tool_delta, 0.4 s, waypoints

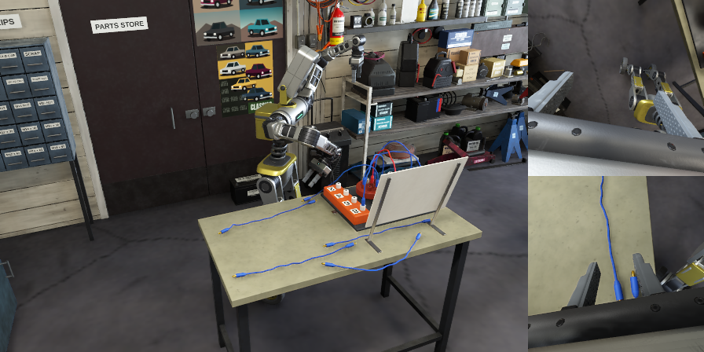R 189 1025 1937, -64 69 -32, -49 -5 87, 46. L 512 631 2464, 0 100 0, -42 0 -91, 110. Base. Camera 1151, -2 45 89, 100 4 0

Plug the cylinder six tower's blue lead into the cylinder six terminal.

R449523533509490497500 L500500500
